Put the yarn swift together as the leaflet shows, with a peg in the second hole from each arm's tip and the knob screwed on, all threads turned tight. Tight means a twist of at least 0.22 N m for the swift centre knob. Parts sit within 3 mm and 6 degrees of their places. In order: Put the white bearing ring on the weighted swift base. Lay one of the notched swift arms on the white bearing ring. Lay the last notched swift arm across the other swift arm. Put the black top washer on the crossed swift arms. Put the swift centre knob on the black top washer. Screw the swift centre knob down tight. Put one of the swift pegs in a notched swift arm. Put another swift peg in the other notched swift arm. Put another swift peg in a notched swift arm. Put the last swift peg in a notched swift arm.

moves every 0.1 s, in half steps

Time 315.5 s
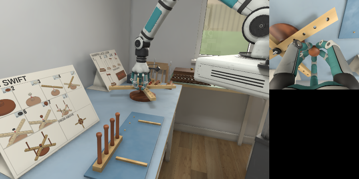C518 R513578508500600500406500467027t500478646i521493646m513518646r487517646l479493646e561439459

R518478588500448500500
R519478590500450500500
R520480593502452501500
R520482589502460501500
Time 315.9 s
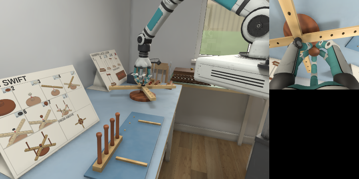C518 R517574525500600499422500438027t500478646i521493646m513518646r487517646l479493646e565443467

R517488576500470500500
R514496561500482500500
R510504543502492501500
R508506524
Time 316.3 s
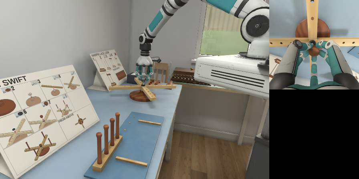C518 R520574539500600499432499427027t500478646i521493646m513518646r487517646l479493646e567449473

R504502511
hold
hold
Rm492484491r508488493
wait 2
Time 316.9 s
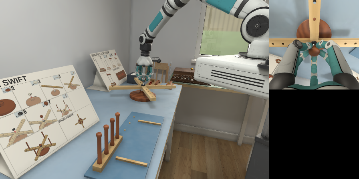C518 R520574540500600500432500427027t500478646i521493646m513518646r487517646l479493646e567450473

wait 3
R503500499
R504502497
R504506497
R501508498
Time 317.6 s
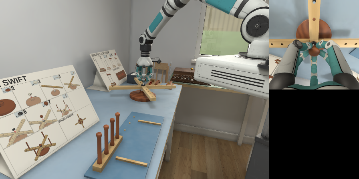C518 R520575540500600500432500427027t500478646i521493646m513518646r487517646l479493646e567450474

R501510498
R503508499
R503508499
R503512499
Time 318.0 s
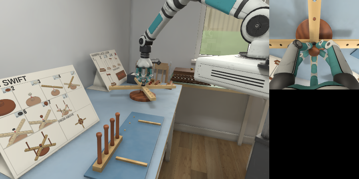C518 R520577540500600500432500427027t500478646i521493646m513518646r487517646l479493646e567451474

R504510497
hold
hold
R504496497
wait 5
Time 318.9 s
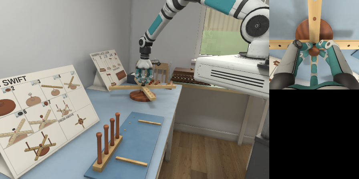C518 R520579540500600500432500427028t500478646i521493646m513518646r487517646l479493647e566452474

R505496498500544500500
R505496498500586500500t500512494i485505492m493486492r507490494l517503491
R505496498500604500500l517502491
R505496498500606500500m493486493
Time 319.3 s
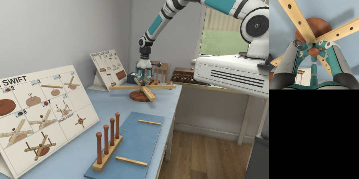C518 R520579540500600500405500468028t500478646i521493646m513518646r487518646l479493647e566452474

R505498498500608500500i486505493
R505498498498608499500r506490495l516502492
R506496496498606499500
R506498496500606500500
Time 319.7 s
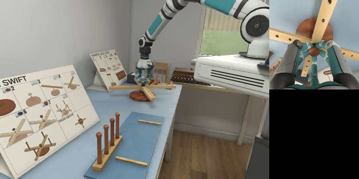C518 R520579540500600500415500553028t500479646i521493646m514518647r487518646l479493646e566452474

R506498496500606500500
R506498496500606500500
R505498498500608500500
R504498497500608500500
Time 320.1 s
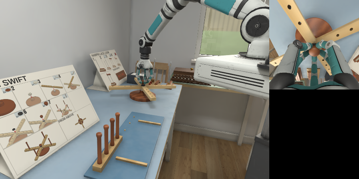C518 R520579540500600501477499597028t500479646i521493646m514518647r488518646l479493646e566452474

R504498496500606500500
R506498496500606500500
R505498498500606500500
R505498498498608499500
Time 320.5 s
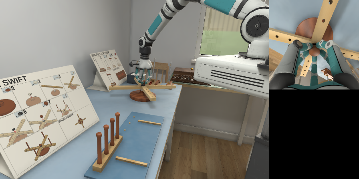C518 R520579540501600501552499585028t500479646i521493646m514518647r488518646l480493646e566452474

R504498496500608500500
R504498496500606500500t500511494i486506492m491487492r504489494
R505498498500606500500
R505498498500606500500
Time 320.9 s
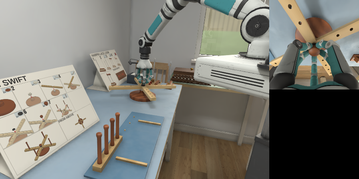C518 R520579540501600500597499524028t500478646i522492646m514517646r488517646l480493646e566452474

R504498497500606500500
R504498497500608500500
R504498497500608500500
R504498497500604500500
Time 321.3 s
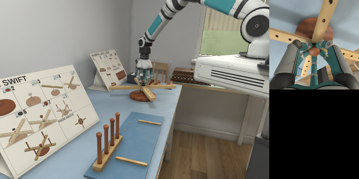C518 R520579540501600500586499449028t500478646i521492646m514517646r488517646l480493646e566452474

R504496497500572500500
R506496496500530500500t501512494r504490495l514502492
hold
hold
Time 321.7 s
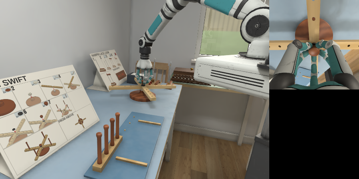C518 R520579540500600500572500431028t500477646i521492646m513517646r487517646l479492646e566452474

R503498499500500500500
Rt501512494r505492496l515503493
hold
hold
R503498499
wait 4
R504498497500498500500t500507497i492503496m496493496r503495498l508502496
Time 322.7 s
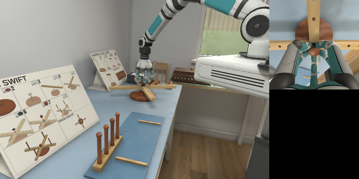C518 R520579540500600500572500431028t500478646i521493646m513517646r487517646l479492646e566453474

R504496497500488500500t500501500i499500500m500499500r500499500l501500500
R504496496500452500500t500499500i501500500m500501500r500501500l499500500
R504498497500414500500r500501500
R504498497498396499500t500500499i500500499m501501499l499500499
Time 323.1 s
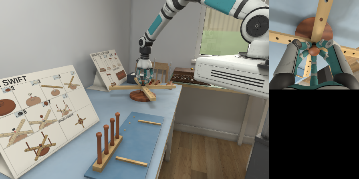C518 R520579540500600500587500450031t500475647i523492647m514519647r486518646l478491647e566452474

R503498499498392499500t500500499i500500499r499501499
R503498499500392500500t500498499i502499499m502502500r498503500l497499500
R503498499499392502500
R503496499499392502500i501498499
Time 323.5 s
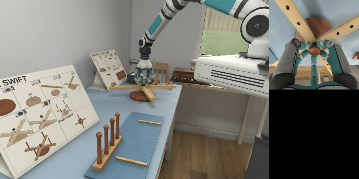C518 R520579540501600500593499537035t500473646i526492646m515521646r485520646l476491646e566452474

R502496501500394500500i500499500
R502498501500394500500m501501500r499501500l499500500
R503498499500392500500
R503498499500392500500
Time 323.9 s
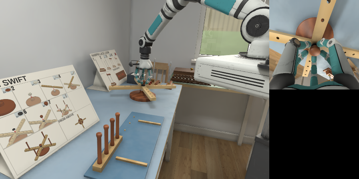C518 R520579540501600500539500592038t500473646i526491646m516522646r484521646l475491646e566452474

R503496499500392500500r500501500l499500500
R503498499500392500500m500501500
R503498499500392500500
R503498499498394499500
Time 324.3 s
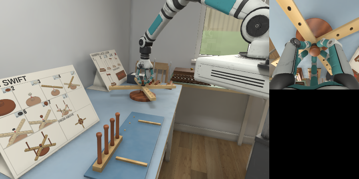C518 R520578540500600501470500595038t500473646i526491646m516522646r484522646l474491646e566452474

R502498501498394499500t500499501i501501501
R502498501500392500500
R503498499500392500500
R503496499500392500500
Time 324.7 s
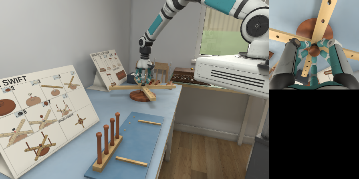C518 R520578540501600500407500536039t500472647i527491647m516523646r484522646l474491646e566452474

R503498499500392500500
R503498499500394500500
R503498499500394500500
R501498498500392500500
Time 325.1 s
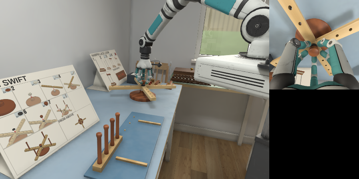C518 R520578540500600500409500458039t500472647i527491647m516523646r484522646l474491646e566452474

R503498499500392500500
R503498499500392500500
R503498499498394499500
R503496499498394499500
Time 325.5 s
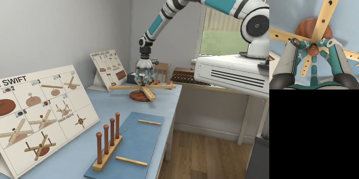C518 R520578540500600500458500409039t500472647i527491647m516523646r484522646l474491646e566452474

R503498499499392502500
R503496499499392502500
R503498499500420500500
R500498500500464500500
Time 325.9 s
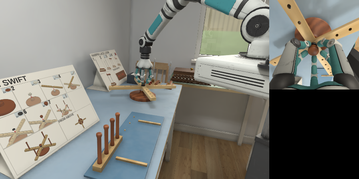C518 R520578540501600500538499407039t500472647i527491647m516523646r484522646l474491646e566452474

hold
R503498499
hold
hold
R503496499502502501500t500503500i497501500m500499501r501499501l501501501
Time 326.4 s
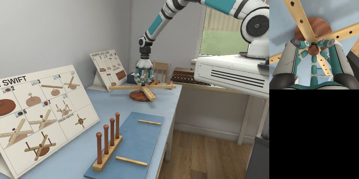C518 R520578540501600499541499409039t500472647i527491647m516523646r484522646l474491646e566452474

R503498499502506501500t500506500i495501500m498496501r502497501l504502501
R503498499500510500500i495501500r503496500l504502500
R503498499500520500500t500501500i495502500m496495500r503495500l506502500
R503498499500554500500t500502499r502497499l504501499
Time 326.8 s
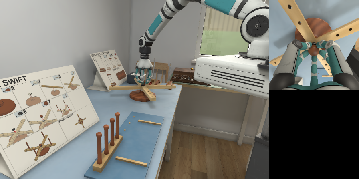C518 R520578540500600500528500404031t500475647i522493647m513518647r487519647l477493648e566452474

R504498497500588500500t500506497i494502497m496495497r503495497l507502497
R503500499500602500500t500511495i489504493m493491493r506491494l512503493
R503498499500606500500t500513494i485505491m492488492r509488492l516504491
R504496500500606500500i486504493r508488493
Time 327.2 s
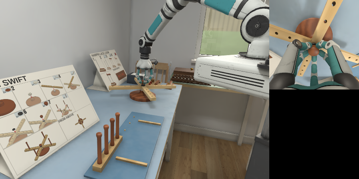C518 R520578540500600500455500411028t500477647i521493646m512517646r488518646l478493646e566452474

R505496498500606500500i487504493m493489493
R505496498500606500500
R505496498500608500500
R505496498500608500500
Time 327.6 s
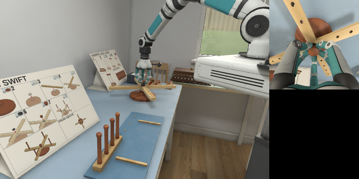C518 R519579540500600500405500470028t500477646i521494646m512517646r487518646l478494646e566452474

R505496498500606500500
R505496498500606500500
R505496498500606500500
R505496498500606500500
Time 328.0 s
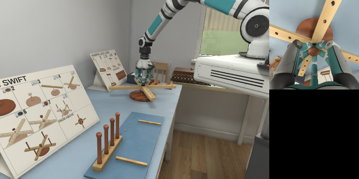C518 R519579540500600500411500546028t500478646i521494646m512518646r488519646l478494646e566452474

R505496498500606500500
R506496496500606500500
R506496496500608500500
R506496496500608500500i486502493r507486492l515502493
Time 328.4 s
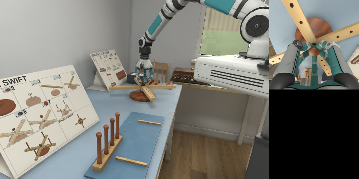C518 R520579540501600501471500596028t500478646i521494646m513518646r488519646l478495646e566452474

R506496496500606500500
R506496496500606500500
R506496496500606500500
R506496496500606500500
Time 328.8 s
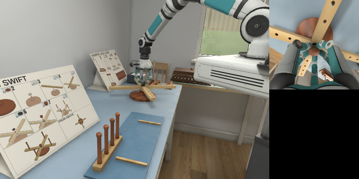C518 R520579540501600500547499588028t500478646i521494646m513517646r489519646l479494646e566452474

R504496496500606500500
R504496496500606500500
R504496496500606500500i485504493m491489493r505486493l514501493
R504496497500606500500
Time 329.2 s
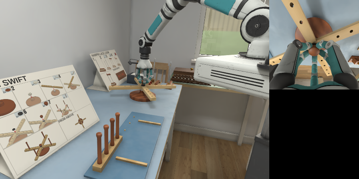C518 R520579540501600500592499538028t500477646i522493646m514517646r489518646l479494646e566452474

R504496497500606500500
R504496497500608500500
R504496497500608500500
R504496497500606500500
